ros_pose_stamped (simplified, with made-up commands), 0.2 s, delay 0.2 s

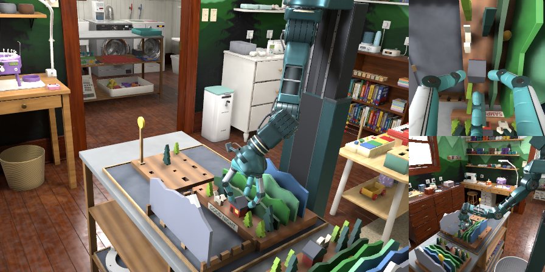R 531 263 102, 3 -4 -100, -88 48 -4, 49, tips 0 -33 152, 29 17 152, -28 16 152. Base. Camera 1149 875 645, -56 -74 -39, -81 58 6
pose: {position: {x: 0.5306, y: 0.2632, z: 0.1022}, orientation: {x: -0.508, y: 0.861, z: -0.024, w: 0.001}}
gripper: {position: 0.0490}
thumb: {thumb_x: 0.0000, thumb_y: -0.0329, thumb_z: 0.1525}
index: {index_x: 0.0289, index_y: 0.0167, index_z: 0.1523}
middle: {middle_x: -0.0279, middle_y: 0.0161, middle_z: 0.1520}
base: {forward: 0.0000, left: 0.0000, turn_left: 0.000}

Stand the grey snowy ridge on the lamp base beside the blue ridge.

pose: {position: {x: 0.5307, y: 0.2634, z: 0.1189}, orientation: {x: -0.509, y: 0.860, z: -0.024, w: 0.001}}
gripper: {position: 0.0496}
thumb: {thumb_x: 0.0000, thumb_y: -0.0335, thumb_z: 0.1523}
index: {index_x: 0.0286, index_y: 0.0168, index_z: 0.1523}
middle: {middle_x: -0.0279, middle_y: 0.0164, middle_z: 0.1520}
base: {forward: 0.0001, left: 0.0000, turn_left: 0.000}
